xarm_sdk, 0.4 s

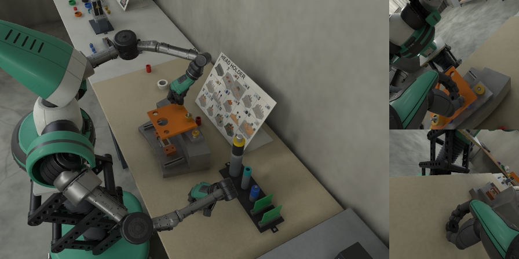R 464 -273 20, -1 0 -100, -64 76 1, 25, tips 15 27 124, 24 66 125, 6 68 125, -10 43 56, -22 42 51. L 498 140 222, 1 0 -100, 100 3 1, 16, tips 26 -34 122, 23 -63 124, 6 -68 125, -10 -42 57, -22 -41 52. Base. Camera 277 -881 1168, 18 65 -74, 96 -28 -1
right.set_servo_cartesian([464.4, -272.6, 19.7, 179.6, -0.2, -139.9])
right.set_gripper_position(220)
right.move_thumb(14.8, 26.9, 123.9)
right.move_index(23.5, 65.9, 125.1)
right.move_middle(5.6, 67.6, 124.8)
right.move_ring(-10.4, 42.8, 55.6)
right.move_little(-22.0, 41.5, 50.8)
left.set_servo_cartesian([497.7, 139.7, 221.8, 179.5, 0.0, 91.5])
left.set_gripper_position(142)
left.move_thumb(25.7, -34.2, 122.4)
left.move_index(23.0, -62.5, 123.9)
left.move_middle(6.0, -68.0, 124.6)
left.move_ring(-10.0, -41.9, 56.9)
left.move_little(-22.1, -41.5, 51.6)
base.move(0.0, 0.0, 0.0)

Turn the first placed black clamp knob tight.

right.set_servo_cartesian([464.3, -274.1, 19.2, 179.5, -0.1, -139.9])
right.set_gripper_position(88)
right.move_thumb(17.1, 58.8, 111.0)
right.move_index(21.2, 48.8, 119.3)
right.move_middle(5.4, 51.5, 118.6)
right.move_ring(-10.6, 43.1, 55.2)
right.move_little(-21.6, 41.5, 50.9)
left.set_servo_cartesian([498.2, 133.0, 222.2, 179.3, 0.2, 91.5])
left.set_gripper_position(386)
left.move_thumb(12.4, -16.4, 124.4)
left.move_index(24.0, -74.3, 125.4)
left.move_middle(6.0, -74.2, 125.6)
left.move_ring(-10.0, -40.5, 63.6)
left.move_little(-21.9, -39.9, 56.6)
base.move(0.0, -0.5, -0.1)
